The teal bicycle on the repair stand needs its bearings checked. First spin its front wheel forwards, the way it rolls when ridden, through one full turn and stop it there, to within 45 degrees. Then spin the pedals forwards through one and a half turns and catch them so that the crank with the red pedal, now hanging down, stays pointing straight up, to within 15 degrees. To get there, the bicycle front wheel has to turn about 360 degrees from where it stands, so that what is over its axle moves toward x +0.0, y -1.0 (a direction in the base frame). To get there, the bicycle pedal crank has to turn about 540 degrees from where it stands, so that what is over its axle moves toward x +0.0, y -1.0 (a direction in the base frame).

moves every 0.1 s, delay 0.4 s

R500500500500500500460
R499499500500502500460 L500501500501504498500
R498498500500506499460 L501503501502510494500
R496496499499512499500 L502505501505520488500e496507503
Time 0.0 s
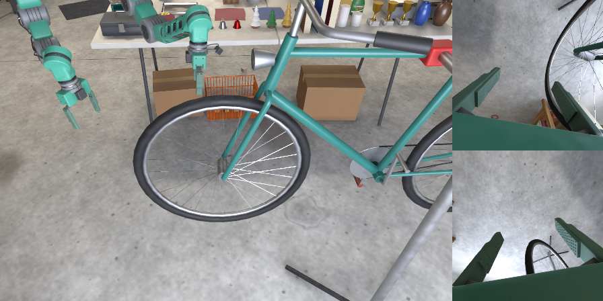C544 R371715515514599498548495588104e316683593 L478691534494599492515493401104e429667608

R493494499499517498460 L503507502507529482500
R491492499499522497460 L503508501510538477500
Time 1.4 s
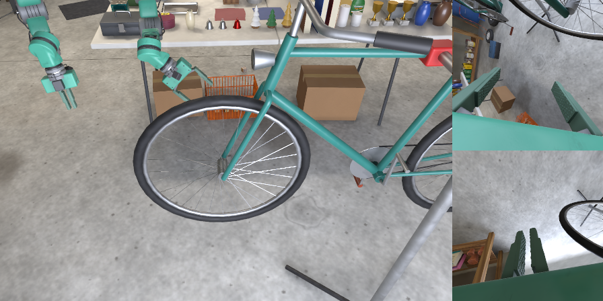C544 R361705513518596479598485516006e310683602 L481699533573568494432573494104e421675627

R489489498500527491500 L496507493534533470500
R489488499499527491500 L495507493534531469500
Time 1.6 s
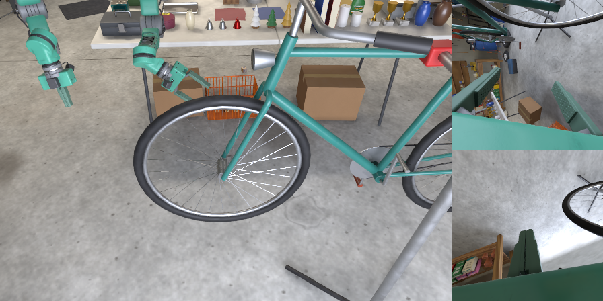C544 R359703513518595475598480498000e308683605 L481700533583554486451582528104e421675634

R488489499500527490500 L494507493534530469500
R488490499500527490500 L494507493534528469500
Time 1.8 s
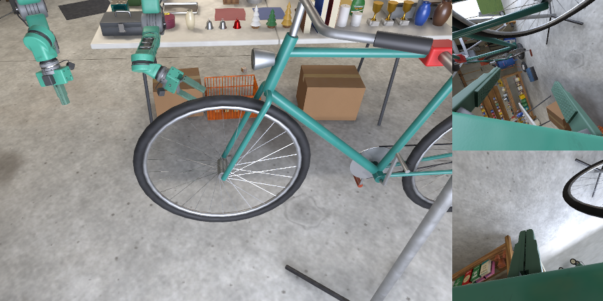C544 R356701513519594472595475480000e307683607 L481701531587542475477580556104e422675640

R488489499500527490500 L493508494533526468500
R488489499500527490500 L493509494532524468500
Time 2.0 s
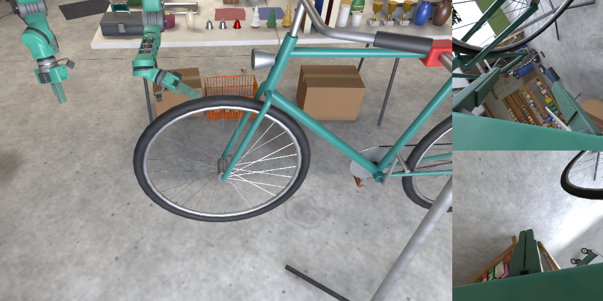C544 R354698513519593468588470463000e306682608 L480702530588531465506566575104e422674645

R489488499500527489500 L492510494532522468500
R488489499500527489500 L492510494531521468500
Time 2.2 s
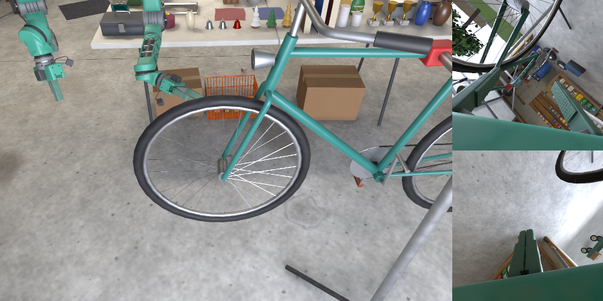C544 R352696513519592465578464448000e305682611 L479703529586523454534544583104e422674650

R489489498499526488500 L492511495530520469500
R488489499499526488500 L492512496529520469500
